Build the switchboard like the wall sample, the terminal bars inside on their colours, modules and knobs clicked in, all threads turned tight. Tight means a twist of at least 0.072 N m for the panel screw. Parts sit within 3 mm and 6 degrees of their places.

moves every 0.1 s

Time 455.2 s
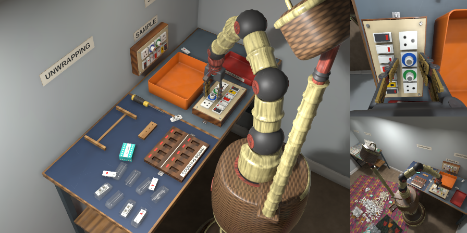C549 R549853594500600499417501556061e564704526

hold
R499498499
R499487498
R498474499
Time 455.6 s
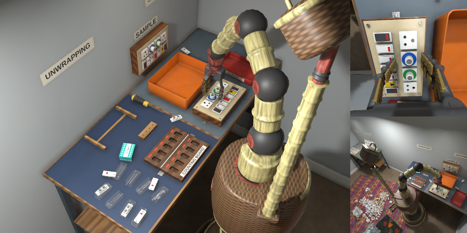C549 R549852594500600500417500556070e564703525

R498460499
R499455496
R501453490
R503457483
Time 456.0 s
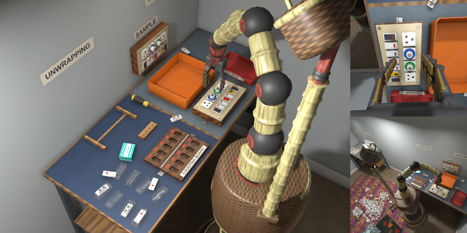C549 R549835592500600500417500556070e567694515

R506463473
R508472466
R507480466
R505487473
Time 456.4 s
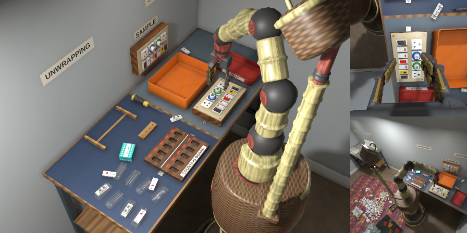C549 R552822580500600501417499556069e571686500

R502494485
hold
hold
hold
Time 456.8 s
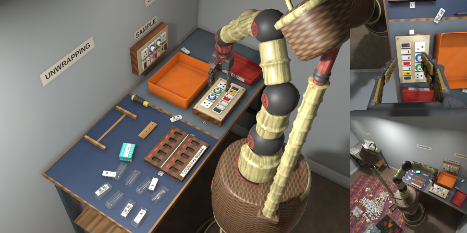C549 R553821577500600500417500556070e572684497

hold
hold
hold
hold
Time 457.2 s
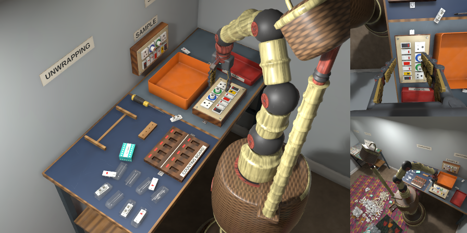C549 R553821577500600500417500556069e572684496

hold
hold
hold
hold
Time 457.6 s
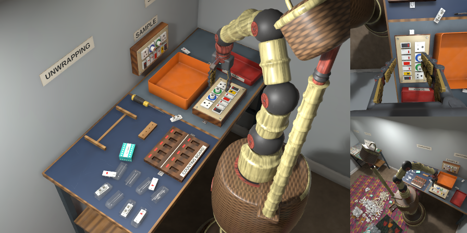C549 R553821577500600500417500556070e572684496

hold
hold
hold
hold
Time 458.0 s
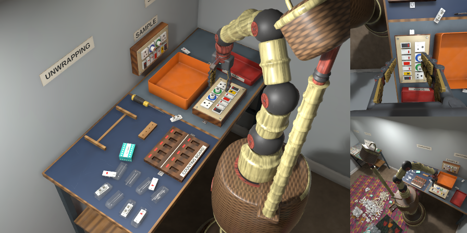C549 R553821577500600500417500556070e572684496

done
